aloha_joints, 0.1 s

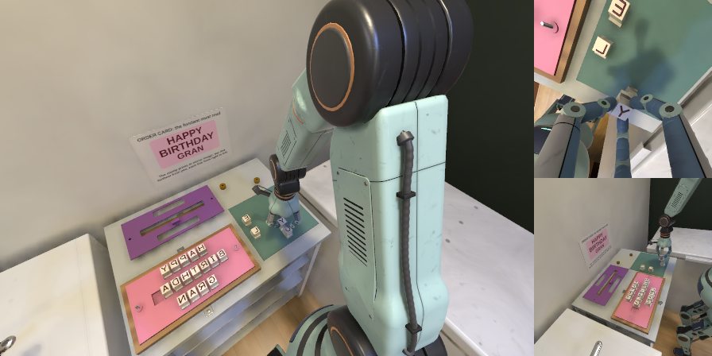R joints 15 17 132 3 24 71, 329 -97 919, 1 -1 -100, 0 -100 1, 23, tips 0 -19 146, 17 10 146, -18 10 146. Torso joints 292. Base. Camera 37 165 1544, 56 -39 -73, -57 -82 0
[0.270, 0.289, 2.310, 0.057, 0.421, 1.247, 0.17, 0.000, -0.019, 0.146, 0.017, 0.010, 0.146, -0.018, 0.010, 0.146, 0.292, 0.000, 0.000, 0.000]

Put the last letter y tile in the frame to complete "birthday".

[0.102, 0.276, 2.327, 0.021, 0.415, 1.447, 0.06, 0.000, -0.013, 0.143, 0.008, 0.005, 0.141, -0.008, 0.005, 0.141, 0.292, 0.000, 0.000, 0.000]
